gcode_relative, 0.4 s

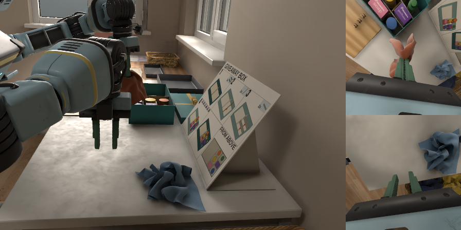R 504 -179 127, 0 1 -100, 100 0 0, 29. L 546 182 215, 10 -1 -99, 59 -81 7, 2. Base. Camera 552 -815 444, 15 92 -35, 99 -14 7

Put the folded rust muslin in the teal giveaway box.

T2 G91 G1 X19.5 Y75.6 Z10.1 A-2.6 B-3.5 C14.3 S3.4
